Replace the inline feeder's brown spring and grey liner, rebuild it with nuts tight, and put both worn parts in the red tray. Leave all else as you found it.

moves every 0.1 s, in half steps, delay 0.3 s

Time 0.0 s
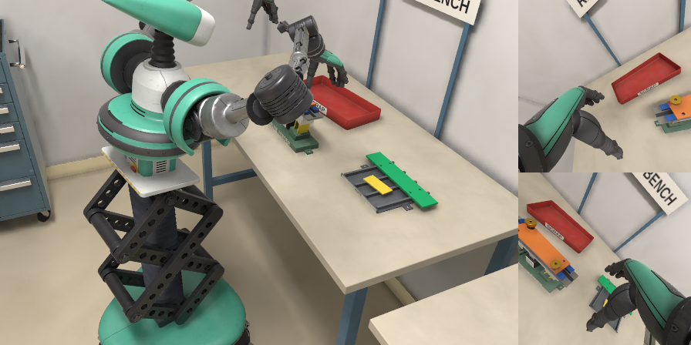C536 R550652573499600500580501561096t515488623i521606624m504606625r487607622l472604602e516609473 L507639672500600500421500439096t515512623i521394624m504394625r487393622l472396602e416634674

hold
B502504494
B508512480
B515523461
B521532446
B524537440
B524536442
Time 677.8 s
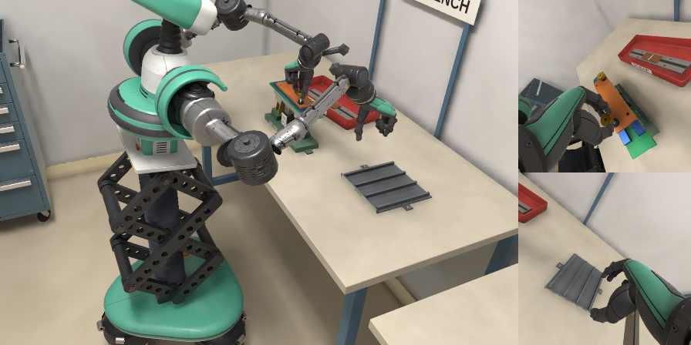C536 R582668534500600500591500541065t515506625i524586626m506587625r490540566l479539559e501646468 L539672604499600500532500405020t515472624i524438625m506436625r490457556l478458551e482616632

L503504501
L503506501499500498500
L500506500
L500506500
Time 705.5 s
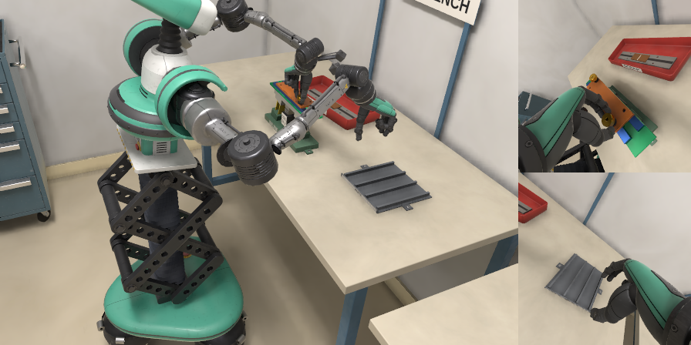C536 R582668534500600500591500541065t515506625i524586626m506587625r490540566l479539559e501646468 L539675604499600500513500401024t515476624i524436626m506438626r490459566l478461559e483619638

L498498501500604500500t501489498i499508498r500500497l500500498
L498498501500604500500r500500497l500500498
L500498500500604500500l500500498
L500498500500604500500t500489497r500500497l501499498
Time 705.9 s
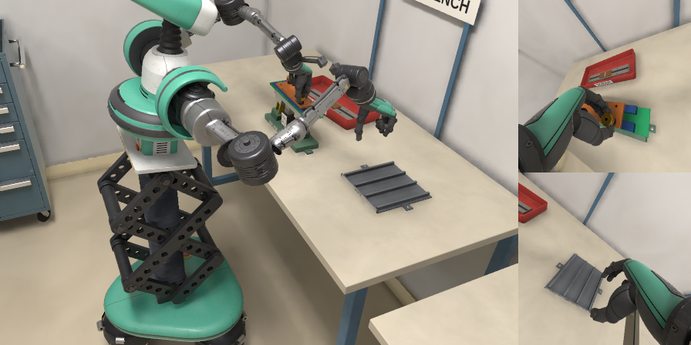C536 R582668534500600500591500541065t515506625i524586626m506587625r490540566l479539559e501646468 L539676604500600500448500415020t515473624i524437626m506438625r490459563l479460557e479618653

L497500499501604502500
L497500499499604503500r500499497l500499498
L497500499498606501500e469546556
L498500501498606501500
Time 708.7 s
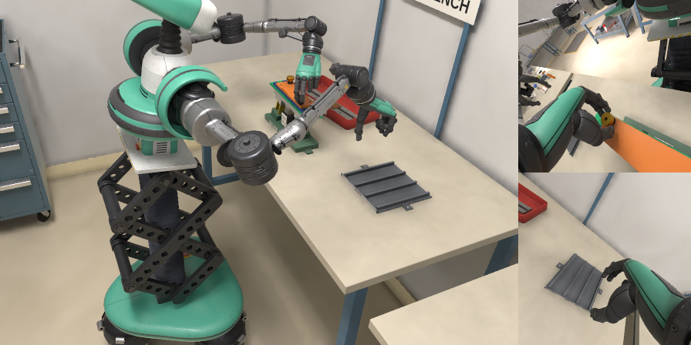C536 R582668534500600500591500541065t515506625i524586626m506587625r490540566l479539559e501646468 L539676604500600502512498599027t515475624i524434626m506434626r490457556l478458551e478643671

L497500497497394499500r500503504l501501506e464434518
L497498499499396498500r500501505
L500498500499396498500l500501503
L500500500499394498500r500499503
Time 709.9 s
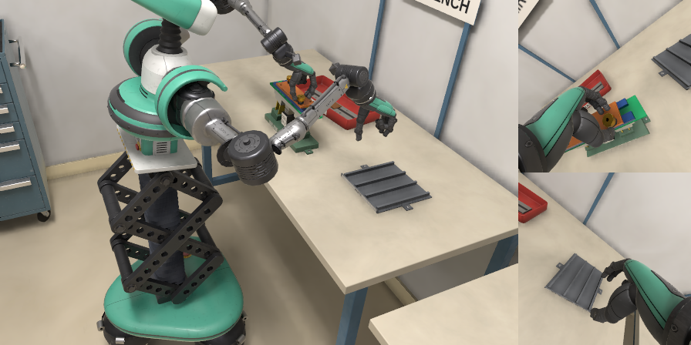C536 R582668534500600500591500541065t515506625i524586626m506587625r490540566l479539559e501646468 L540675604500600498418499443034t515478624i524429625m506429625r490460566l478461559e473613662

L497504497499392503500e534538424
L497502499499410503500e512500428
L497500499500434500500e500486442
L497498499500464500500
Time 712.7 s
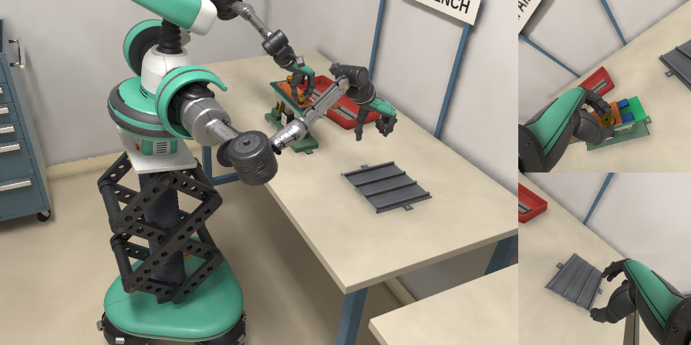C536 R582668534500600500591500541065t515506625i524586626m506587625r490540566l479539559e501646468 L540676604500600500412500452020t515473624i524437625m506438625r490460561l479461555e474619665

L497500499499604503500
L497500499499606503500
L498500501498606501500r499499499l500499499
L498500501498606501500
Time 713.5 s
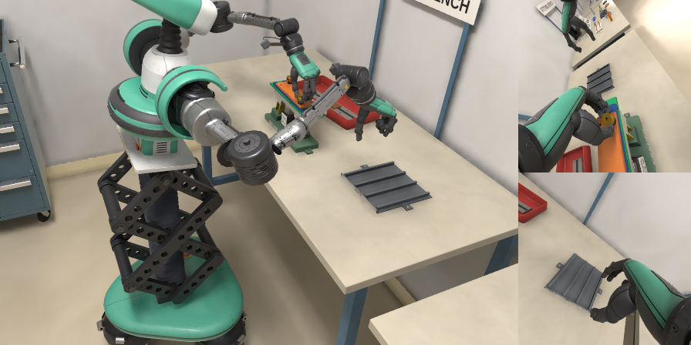C536 R582668534500600500591500541065t515506625i524586626m506587625r490540566l479539559e501646468 L539676604501600501445500584020t515472624i524437625m505438625r490459557l478459552e468639682

L498500501501604502500
L498498501500588500500
L498498501500566500500e529488434
L498498501500538500500
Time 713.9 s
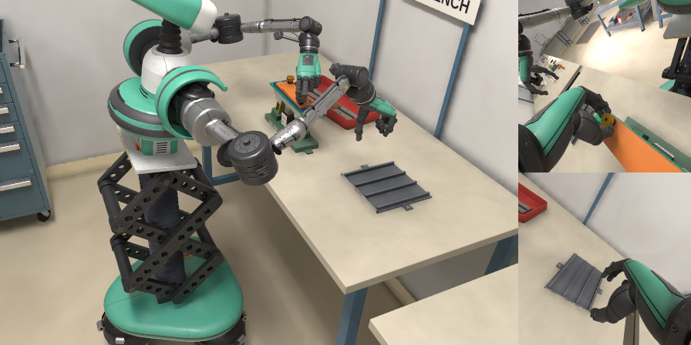C536 R582668534500600500591500541065t515506625i524586626m506587625r490540566l479539559e501646468 L539676604500600500517500599020t515472624i524437625m505438625r490457556l478458551e478644670

hold
hold
hold
hold
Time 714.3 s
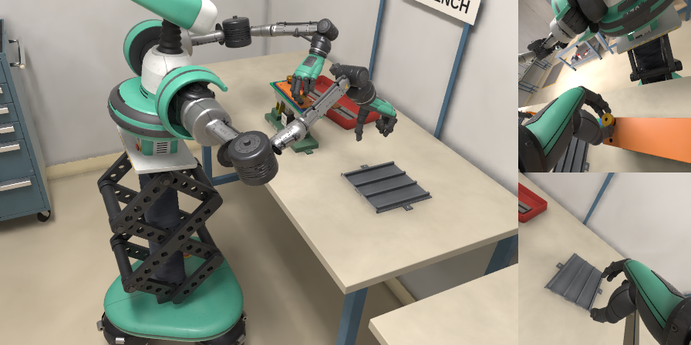C536 R582668534500600500591500541065t515506625i524586626m506587625r490540566l479539559e501646468 L539676604500600499561501579020t515473624i524438625m505438625r490457556l478458551e485642657

L500500500502492499500t500493499i499504499m500504499
L501498502502478499500t500499500i500501500m500501500
L501498502502446499500t500501500i500499500m500499500
L501500502502414499500t500501500i500498500m500499500e458502584
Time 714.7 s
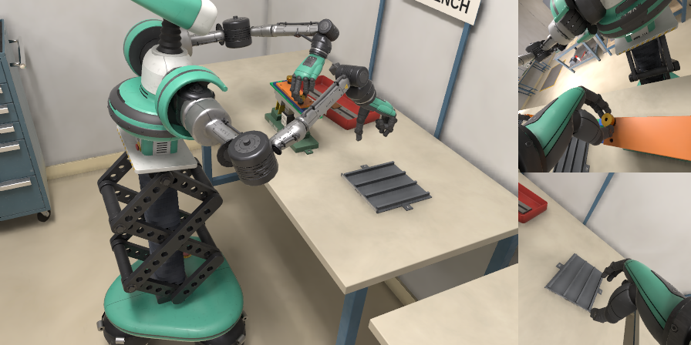C536 R582668534500600500591500541065t515506625i524586626m506587625r490540566l479539559e501646468 L539676604500600500561500579020t514473624i524438625m505438625r490457556l478458551e485642656

L501500502500394500500t501502500i500498500m500498500
L499498503499390498500t501503500i500498500m500498500
L498500501499390498500t501504500i500494500m500493499r500502502l500501502e441472573
L499500498497390499500t500502500i500493500m500493499r500501504l500501503
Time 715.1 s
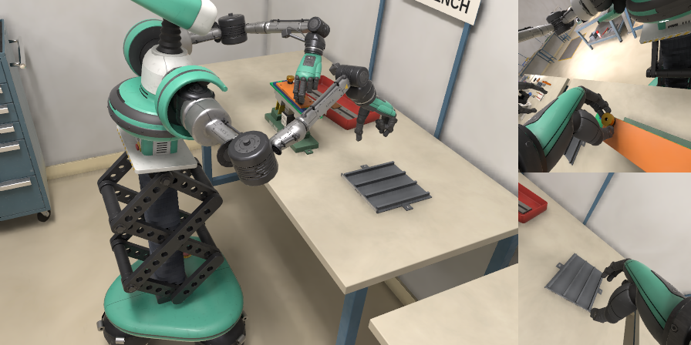C536 R582668534500600500591500541065t515506625i524586626m506587625r490540566l479539559e501646468 L539676604500600502521498598024t514474624i524435626m506436626r490457556l478458551e481643666

L499500498497394499500i500496500r500502507l501502506
L499500498499396498500m501499500l501501503e469434514
L500498500499396498500r500500504
L500498500499396498500r500500502l500500502
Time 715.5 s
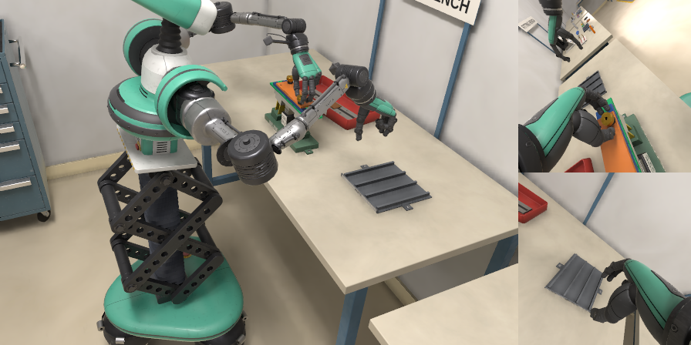C536 R582668534500600500591500541065t515506625i524586626m506587625r490540566l479539559e501646468 L539676604499600501447499585034t515478624i524429626m506429625r490458559l478459553e469638680

L500498500499394498500r500500502e511436455
L500500500500392500500r500500502
L500498500500390500500r500500502l500500502
L500500500500390500500r500501501e538460413
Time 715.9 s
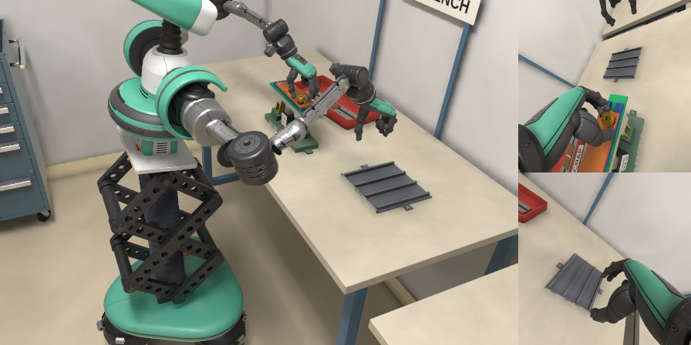C536 R582668534500600500591500541065t515506625i524586626m506587625r490540566l479539559e501646468 L539676604499600500404499528034t515478624i524429626m506429625r490459564l478460557e465625680

L500500500500390500500
L500500500500390500500l501501501
L499500498501390502500
L499500496501392502500e547536419
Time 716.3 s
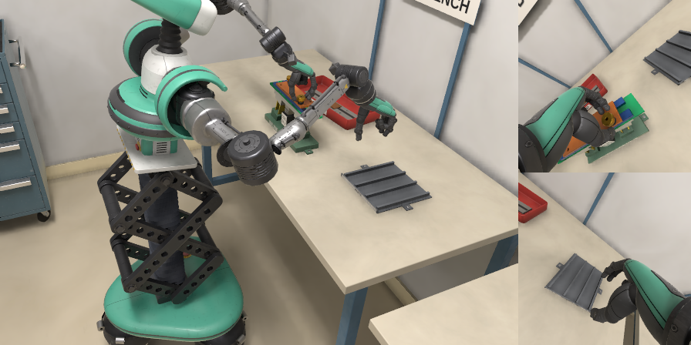C536 R582668534500600500591500541065t515506625i524586626m506587625r490540566l479539559e501646468 L539676604500600499412499453034t515478624i524429626m507429625r490460566l478460559e471615667

L497500497501392502500e548560429
L497502499501392502500e533540426
L497500499501410502500e512502428
L497498499500436500500e501486444
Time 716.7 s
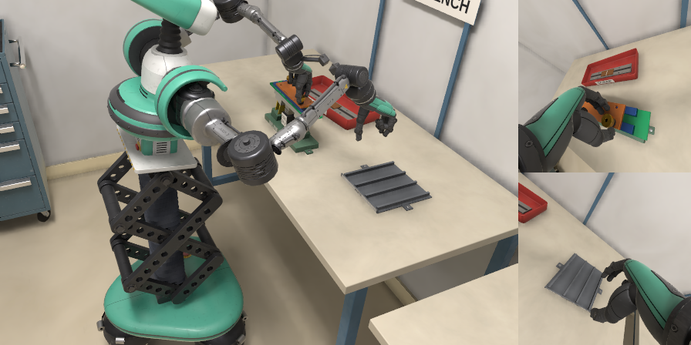C536 R582668534500600500591500541065t515506625i524586626m506587625r490540566l479539559e501646468 L540675604501600499470499405034t515478624i524429626m507429625r490460566l479461560e480616649

L497498499500464500500
hold
hold
hold
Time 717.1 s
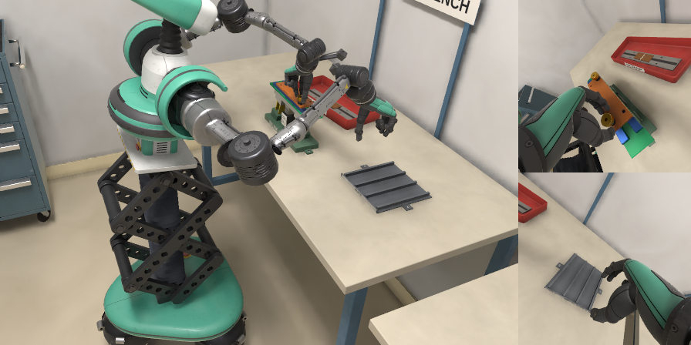C536 R582668534500600500591500541065t515506625i524586626m506587625r490540566l479539559e501646468 L540675604501600500526500404034t515478624i524429626m507429625r490460566l479461560e484620636

Lt500498500i500503500m500501500
Lt500495500i500506500m500504500
L500498500501502502500i500506500m500504500
L500498500501504502500t500495500i500506500m500504500
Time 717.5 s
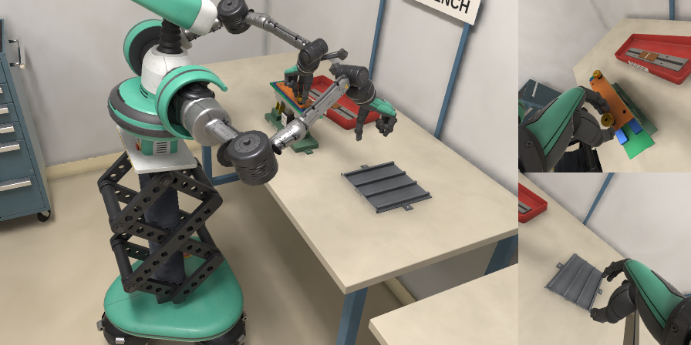C536 R582668534500600500591500541065t515506625i524586626m506587625r490540566l479539559e501646468 L539676604501600500529500404034t515478624i524429626m507429625r490460566l479461560e484620635

L500500500500508500500t501500500i500506500m500504500
L500500500500514500500t500501500i500506500m500504500
L498500501500524500500i499501499m500505500e499500520
L500500500498536501500m500505500e499506532
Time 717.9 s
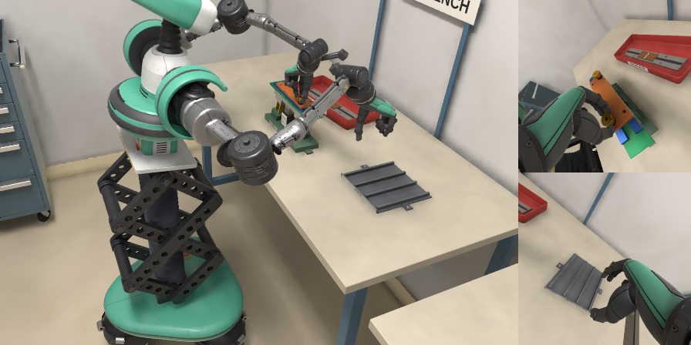C536 R582668534500600500591500541065t515506625i524586626m506587625r490540566l479539559e501646468 L539676604500600500527500404024t515473625i524436626m506433625r490460566l479461560e484620634

L500500500498556501500t501492498i499507498m500502499
L500500500500574500500t502479494i498513496m499507496r500499498l500500498e492502558
L500498500500584500500t503472490i498517495m499511494r500500497l501500497
L500498500500586500500t502473491r500500497
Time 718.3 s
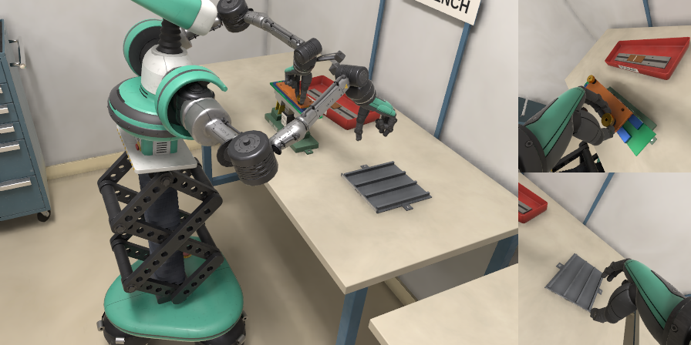C536 R582668534500600500591500541065t515506625i524586626m506587625r490540566l479539559e501646468 L539676604499600499507499400023t515475625i524437625m506437626r490460566l479461560e484620638

L500498500500586500500t502471489i497517494m500512495r500500497l501499497e471484566
L500498500500584500500t502473490m500511495r500500497
L498498501500584500500t502476492i497515495m500509496r500500497l500500498
L498498501500584500500t502475491i497516494r500500497l500500498
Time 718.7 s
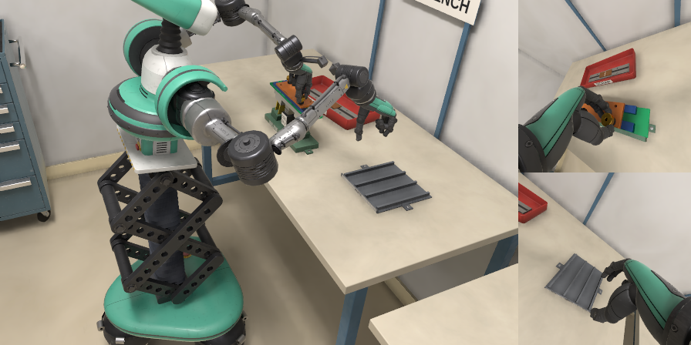C536 R582668534500600500591500541065t515506625i524586626m506587625r490540566l479539559e501646468 L540676604499600500450500414019t515472624i525439626m506438624r490460563l479461557e481619651

L498498501500586500500t503471489i497517493m499511495l500500498
L498498501498586501500t503468487i496519492m499513494r500499497l500499498
L498498501498586501500t504467486i496520492m500514493l500499498
L498498501500584500500
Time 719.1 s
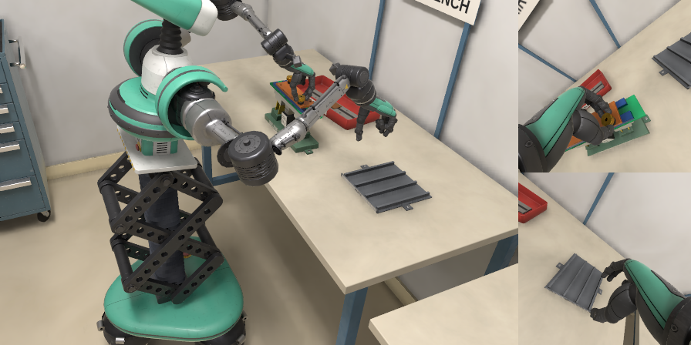C536 R582668534500600500591500541065t515506625i524586626m506587625r490540566l479539559e501646468 L540676604500600501409500458019t515472624i524439626m506438624r490460559l479460554e474619665

L498498501501584502500r499499499l500499499e474536546
L498498501499586503500
L498498501499586503500
L498500501498586501500m498514494r500498499
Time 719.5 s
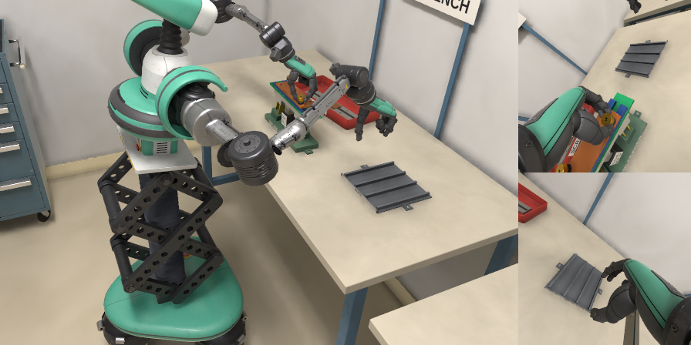C536 R582668534500600500591500541065t515506625i524586626m506587625r490540566l479539559e501646468 L539676604500600501402500518018t515472624i524438626m507438624r490459557l479459552e468626678

L498498501498586501500
L500498500499584503500e522538485
L500498500501572502500
L500498500501556502500
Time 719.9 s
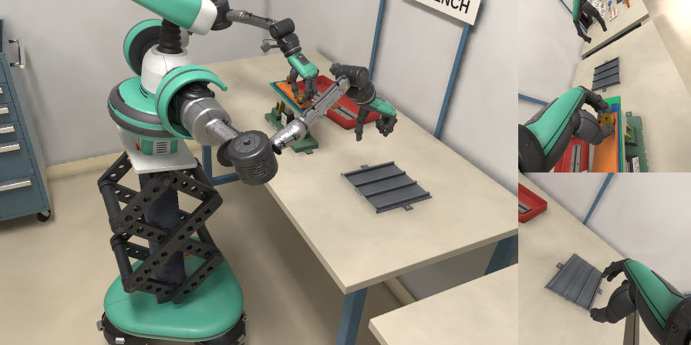C536 R582668534500600500591500541065t515506625i524586626m506587625r490540566l479539559e501646468 L539676604501600501430500571018t516471624i524438626m506438625r490458556l478459551e466635683

L498498501499532503500t501468487i497522491m501512494
hold
L498498501500502500500t499475491i496518493m500509496l500499499
Lt501474490
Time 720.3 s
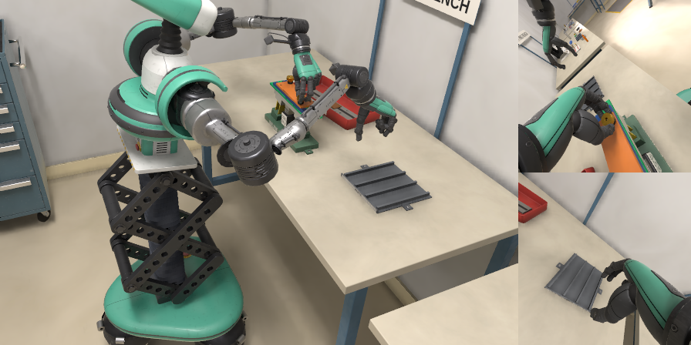C536 R582668534500600500591500541065t515506625i524586626m506587625r490540566l479539559e501646468 L539676604500600501469499595018t517472624i524438626m505439625r490457556l478459551e471642680

Lt503469488i494519492m499513494
L501498502500506500500t503476492i497516494m500510496
L501498502500512500500t503477492m500509496
L500498500501524502500t503476492i496517494m500510496
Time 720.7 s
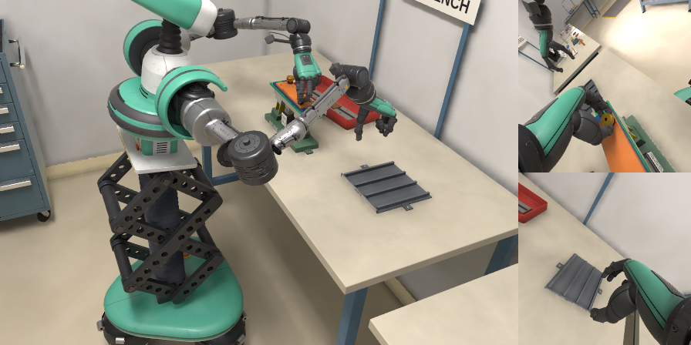C536 R582668534500600500591500541065t515506625i524586626m506587625r490540566l479539559e501646468 L539676604500600500471500596018t514472624i524439626m506438625r490457556l478458550e472643679

L498498501501534502500t502472489i495519492m500511495
L500498500500540500500t503469487i495521491m500513494
L500498500500542500500t502472489i497519492m500511495e521500471
L499498503500546500500t502469488i497521491m499512495
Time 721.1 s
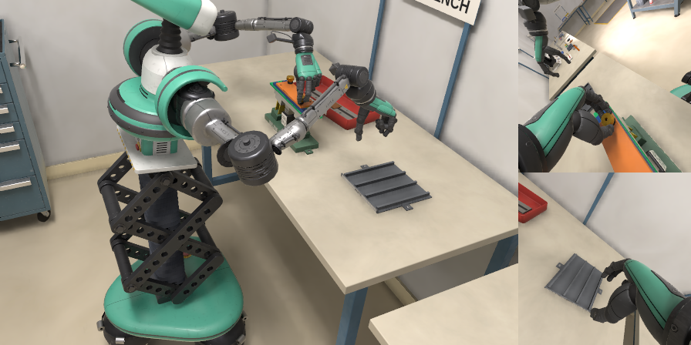C536 R582668534500600500591500541065t515506625i524586626m506587625r490540566l479539559e501646468 L539676604500600500483500598018t515472624i525439626m506438625r490457556l478458550e473644677

L499498503500546500500t501467486i497522490m499512494
L498498501500530500500
hold
Li495521491
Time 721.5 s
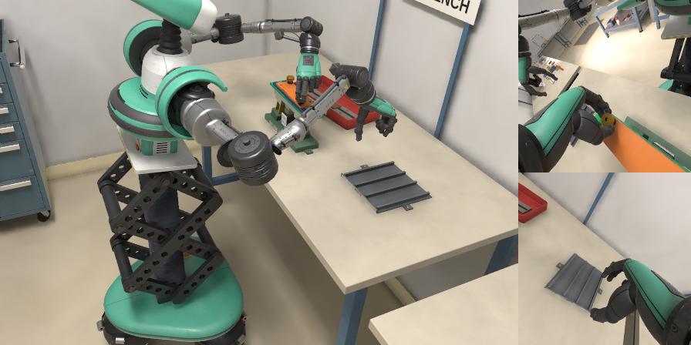C536 R582668534500600500591500541065t515506625i524586626m506587625r490540566l479539559e501646468 L539676604500600500514500599018t516472624i523438626m506439625r490457556l478458550e477645672

hold
L500496500
hold
L500496500502504499500
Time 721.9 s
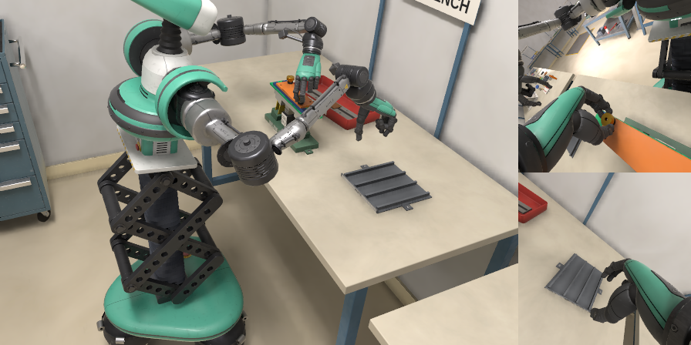C536 R582668534500600500591500541065t515506625i524586626m506587625r490540566l479539559e501646468 L539676604500600500522500598017t516471624i526440625m506438625r490457556l478458550e479645668

L500496500502510499500
L500496500500518500500
L500496500500530500500t501468487i494522491
L500498500500534500500
L500498500500528500500
L498498501500528500500
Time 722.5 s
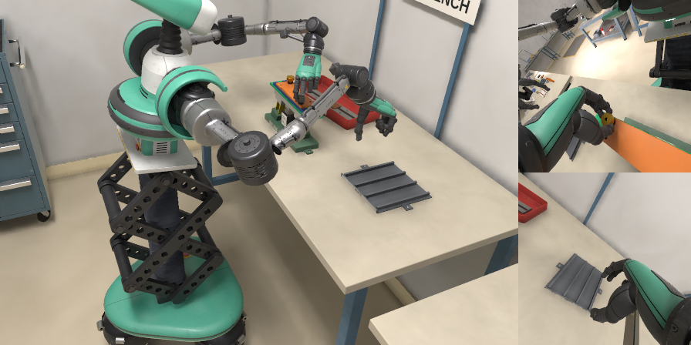C536 R582668534500600500591500541065t515506625i524586626m506587625r490540566l479539559e501646468 L539676604500600500528500596017t516471624i526440625m506438625r490457556l478458550e480645667

L500496500502538499500e513486461
L500496500502536499500i491520490m500513494
L499498498500520500500
L499498498
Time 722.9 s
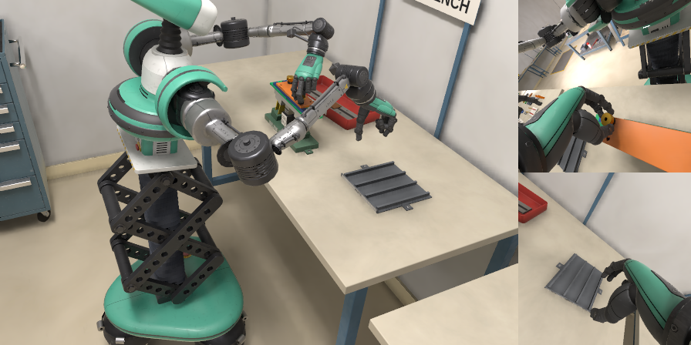C536 R582668534500600500591500541065t515506625i524586626m506587625r490540566l479539559e501646468 L539676604500600500548500588015t516471624i529443625m505438625r490457556l478458550e483645661

Lt503466486i502518492m501512495
hold
L504498492502496499500t502482495i502509497m500506498
L504498492500488500500t499500500i496500500m499501500
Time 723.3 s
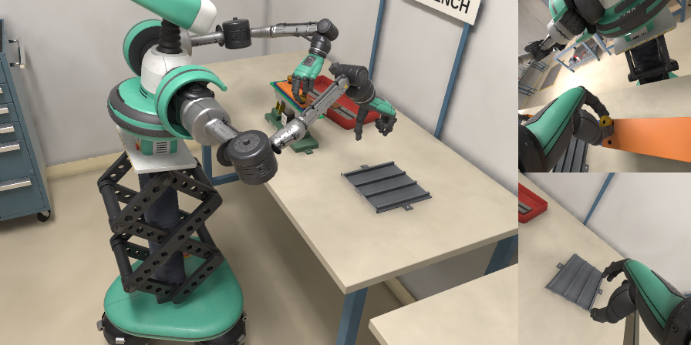C536 R582668534500600500591500541065t515506625i524586626m506587625r490540566l479539559e501646468 L539676605500600500562500579018t514473624i516441625m505439624r490457556l478458550e485644656

L504498492500464500500t498501500i495499500m498499500
L506498493500428500500t498501500i496499500m499498500e471506566
L503500497500402500500t499500499i499499499e455504591
L500500500499394498500t499500499i499498499m500497500
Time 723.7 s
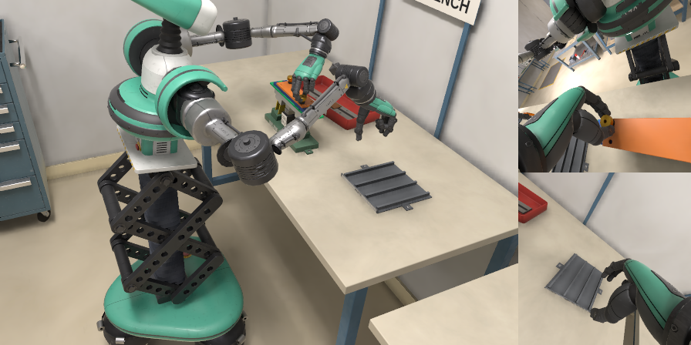C536 R582668534500600500591500541065t515506625i524586626m506587625r490540566l479539559e501646468 L539676604500600501560500580020t515475625i520441625m506438625r490457556l478458550e485643656

L498500501499394498500t500502499i501493500m501493500r500501502l501502503
L498500501497394499500t501502500i503492500r500502506l501502506e446472567
L498500501497392499500t501500500i505494500r500502504l500502504
L498500501499394498500i503497500r500502506l500501505
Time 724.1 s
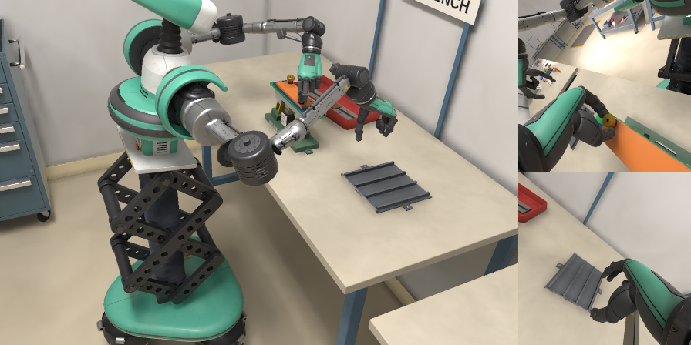C536 R582668534500600500591500541065t515506625i524586626m506587625r490540566l479539559e501646468 L540676603500600501504499600026t514477624i517437625m505436625r490457556l478458550e477644671

L499500498500406500500i503499500r500501505l501501504
L499498498497428499500i503499500l501501503e490456497
L500500500497454499500
L501500502500478500500r500500501l500500501
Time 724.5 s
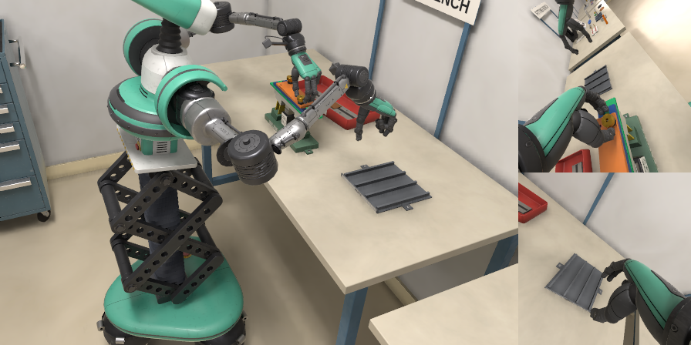C536 R582668534500600500591500541065t515506625i524586626m506587625r490540566l479539559e501646468 L540676603500600501434499575033t515478624i521430625m506430625r490459561l478460556e468636682

hold
hold
hold
L498500501t500496500i500504500m500504500
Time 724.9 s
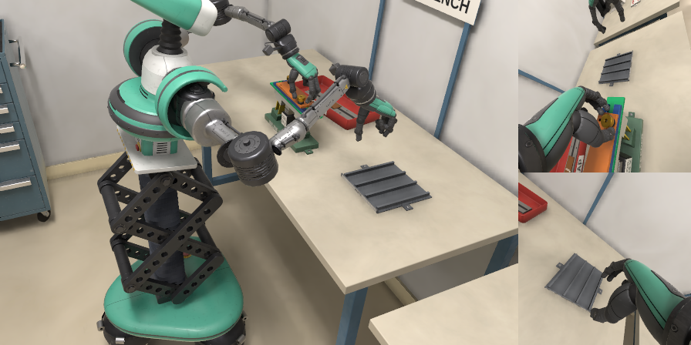C536 R582668534500600500591500541065t515506625i524586626m506587625r490540566l479539559e501646468 L540676603500600500412500547033t515478624i524429625m506430625r490460565l479461559e466630682

L496500501498502501500
L497500503t500496500
L497500503500504500500t500496500i500504500m500504500
L498500501500508500500
L500500500500514500500t500496500i500504500m500504500
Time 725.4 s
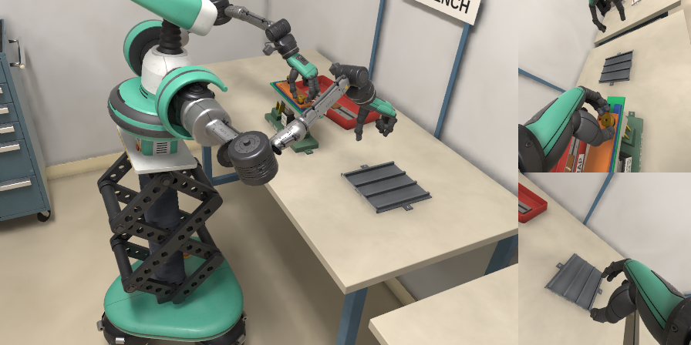C536 R582668534500600500591500541065t515506625i524586626m506587625r490540566l479539559e501646468 L540676603500600500412500547028t515475624i524432625m506433625r490460566l478461560e466630682

L500498500500524500500t500501500i500504500m501499500
L498498501500534500500i500504500
L498500501500546500500t500487497i499505499m500505498r500500499l500500499e503522503
L498500501500552500500t502475492i498510496m499512495r500500497l501500497
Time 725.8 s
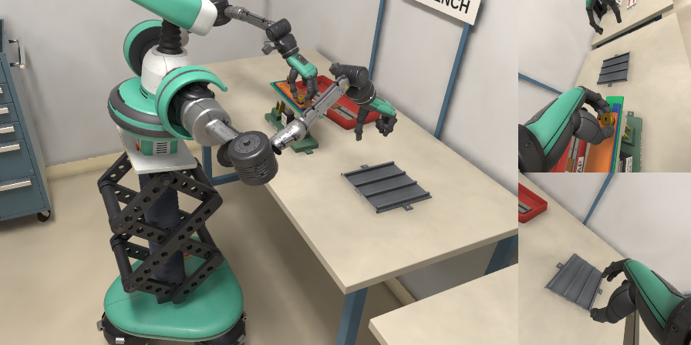C536 R582668534500600500591500541065t515506625i524586626m506587625r490540566l479539559e501646468 L539676604500600500415500552022t515473624i524435625m506436625r490460566l478461560e466631683

L498500501500556500500t502473491i498512495m499513495
L500500500498556501500t501477492m500511496r500500497l501499497
L499498498498554501500t499476492m500512496r500500497l501499497
L499498498500548500500t497473489i498514495m500512495
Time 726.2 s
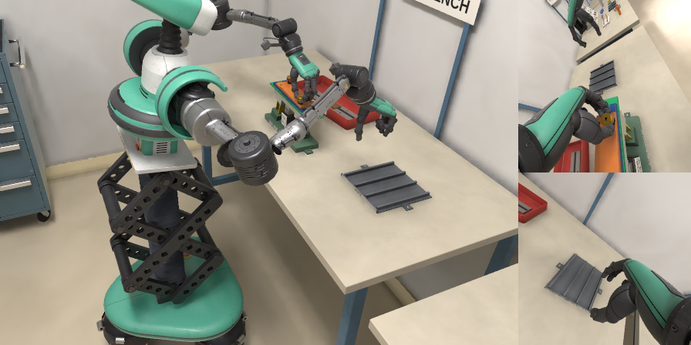C536 R582668534500600500591500541065t515506625i524586626m506587625r490540566l479539559e501646468 L539676604500600500434500575020t516471624i524437625m506436625r490460565l478461558e467636683

L497498499500532500500t496470487i497516494m500513494r500500497l500500498e512506487
Lt496468486m500514494l500500498
Lt495469486i497517494r500499497l500500498
Li498517494l500499498
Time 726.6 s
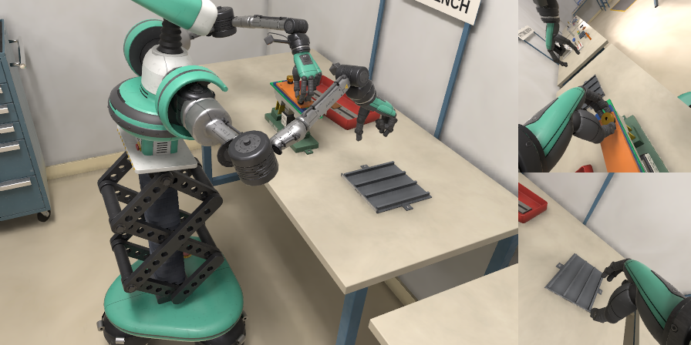C536 R582668534500600500591500541065t515506625i524586626m506587625r490540566l479539559e501646468 L539676604499600500465500594018t520470624i524437625m505438625r490460561l479460555e471642680

Lt496476491i499513496m500511495
Lt498492498i500505499m500504499r500500501l500500501
L499496498t500501500i499500500m500499500
Lt500501500i499499500r500501501
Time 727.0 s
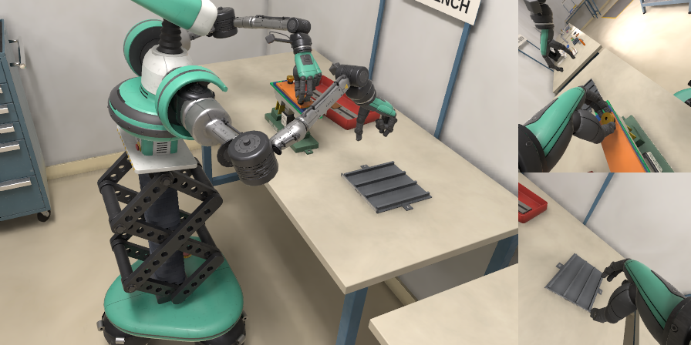C536 R582668534500600500591500541065t515506625i524586626m506587625r490540566l479539559e501646468 L539676604499600500470500596017t520469624i523436625m505438625r490459557l479459552e471642679

Lt499501500i499498500m500498500
Lt499501500i500497500m500498500
Lt499505500i500494500m500494500r500500501l500501501
Lt496507500m501493500r500500502l500501503
Lt496505500i501497500r500499504l500501504
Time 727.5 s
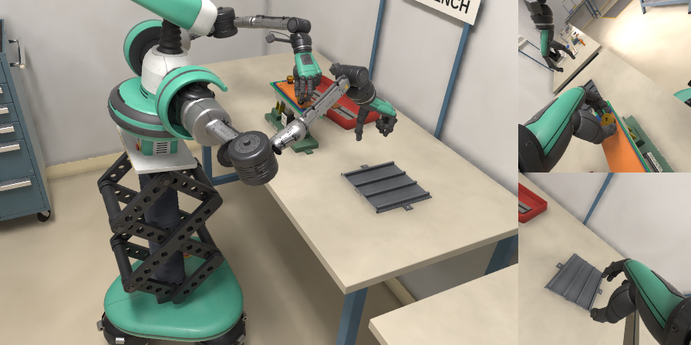C536 R582668534500600500591500541065t515506625i524586626m506587625r490540566l479539559e501646468 L539676604499600500471500596022t521473624i523435625m505436625r490460559l478460553e472642679

Lt496502500i501499500r500499504
Lr500500504l501500503
Li500499500
L498496501r500500502
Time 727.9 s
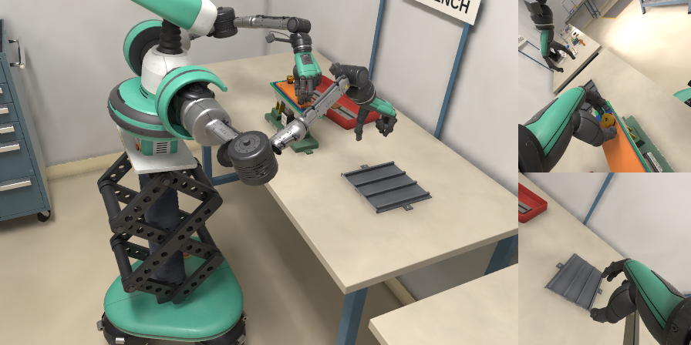C536 R582668534500600500591500541065t515506625i524586626m506587625r490540566l479539559e501646468 L539676604499600500471500596034t518478624i523429625m506429625r490460561l478461556e472642679

L498484501l500500501
L498472501
L498462501
L496456506502496499500
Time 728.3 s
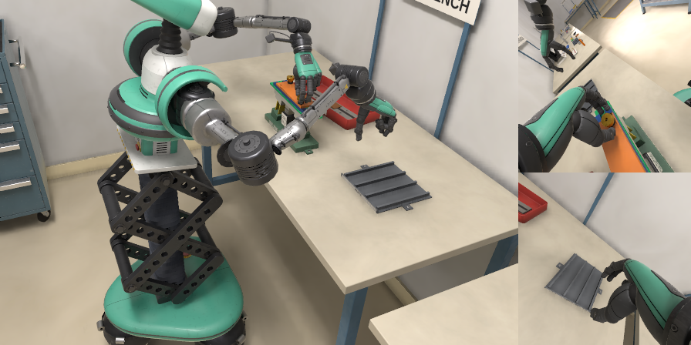C536 R582668534500600500591500541065t515506625i524586626m506587625r490540566l479539559e501646468 L539675604499600500471500596035t516479624i524428625m506428625r491460565l479461559e471641679

L488450526502484499500
L479450546500474500500
L472456562500466500500t499500500e443474549
L469466567500462500500e439476548
